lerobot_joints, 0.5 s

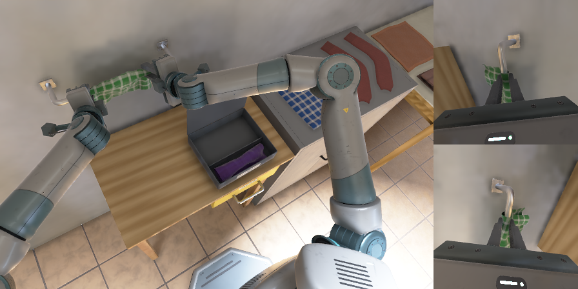R joints 126 15 -114 93 -118 55 0, 800 15 356, 86 14 -49, -50 0 -87, 18. L joints 125 41 -112 102 -118 51 -18, 800 202 356, 86 -14 -50, 50 0 87, 18. Torso joints 650. Base. Camera 200 199 1054, 35 -31 -89, -51 -85 9
{"right_j1.pos": 126.2, "right_j2.pos": 14.7, "right_j3.pos": -114.1, "right_j4.pos": 93.4, "right_j5.pos": -118.4, "right_j6.pos": 55.4, "right_j7.pos": 0.5, "right_grip.pos": 14, "left_j1.pos": 124.8, "left_j2.pos": 41.1, "left_j3.pos": -111.9, "left_j4.pos": 102.4, "left_j5.pos": -118.4, "left_j6.pos": 51.4, "left_j7.pos": -17.6, "left_grip.pos": 14, "t1.pos": 650.2, "forward.pos": 0.0, "left.pos": 0.0, "turn_left.pos": 0.0}

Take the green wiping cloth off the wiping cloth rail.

{"right_j1.pos": 126.2, "right_j2.pos": 14.7, "right_j3.pos": -114.1, "right_j4.pos": 93.4, "right_j5.pos": -118.3, "right_j6.pos": 55.4, "right_j7.pos": 0.3, "right_grip.pos": 13, "left_j1.pos": 124.9, "left_j2.pos": 40.4, "left_j3.pos": -111.6, "left_j4.pos": 100.4, "left_j5.pos": -116.8, "left_j6.pos": 51.0, "left_j7.pos": -19.3, "left_grip.pos": 26, "t1.pos": 650.2, "forward.pos": 0.0, "left.pos": 0.0, "turn_left.pos": 0.0}
